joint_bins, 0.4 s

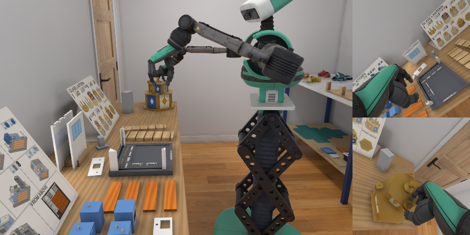R joints 78 64 -74 78 70 -57 22, 601 -426 193, 1 0 -100, 99 -11 1, 16, tips 15 25 124, 15 69 125, 6 44 74, -10 40 66, -22 40 59. L joints 110 100 -86 117 82 -79 25, 398 447 333, -1 0 -100, -99 -15 1, 19, tips 15 -23 124, 15 -70 125, 7 -44 74, -10 -40 66, -21 -39 59. Torso joints 365. Base. Camera 117 1422 513, 22 -93 -30, -98 -22 -2

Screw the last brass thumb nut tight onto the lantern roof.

128 127 128 128 129 128 126 20 128 133 128 128 123 128 128 128 128 128 128 128 128 128 128 128 128 128 128 128 128 128 50 128 128 128 128 128 128 128 128 128 128 128 128 128 128 128 128 128 128 128
